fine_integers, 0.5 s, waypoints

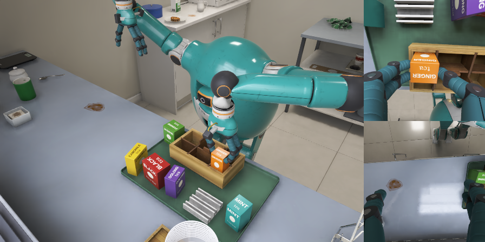R 307 -286 305, 0 0 -100, 0 100 0, 126, tips 0 -75 146, 12 74 147, -12 74 147. L 418 228 122, -2 1 -100, -2 -100 -1, 41, tips 0 29 145, 12 -29 147, -12 -29 147. Base. Camera 951 548 688, -61 -54 -59, -65 76 -2
30743,-28630,30468,1,-31415,1,12610,0,-7489,14558,1152,7364,14674,-1151,7364,14674,41833,22849,12236,-31334,330,244,4087,0,2917,14539,1152,-2882,14650,-1151,-2880,14653,0,0,0

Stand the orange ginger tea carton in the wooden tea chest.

30743,-28638,30473,-1,-31415,0,12610,0,-7487,14560,1152,7360,14675,-1152,7360,14675,41788,22842,9461,-31350,333,222,2628,0,1849,14288,1152,-2046,14460,-1151,-2046,14463,-1,-1,0
